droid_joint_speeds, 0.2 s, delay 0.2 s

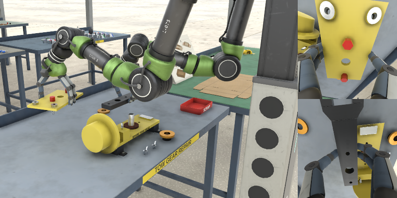R joints -29 3 105 -20 -74 -152, 497 -38 130, -2 -3 -100, -100 1 2, 39, tips 0 -28 144, 12 28 147, -12 28 146. L joints -1 14 99 -13 -74 -161, 608 234 177, 0 0 -100, 95 31 0, 104, tips 0 59 145, 12 -62 147, -12 -62 147. Torso joints 738. Base. Camera -292 1001 565, 52 -79 -32, -84 -55 2

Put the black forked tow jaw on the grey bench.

[0.04, 0.04, -0.54, -0.05, 0.48, 0.14, 0.81, 0.000, 0.005, -0.005, 0.000, 0.005, 0.005, 0.000, 0.000, 0.000, 0.00, 0.00, 0.01, 0.00, 0.00, 0.00, 0.29, 0.000, 0.000, 0.000, 0.000, 0.000, 0.000, 0.000, 0.000, 0.000, 0.000, 0.000, 0.000, 0.00]
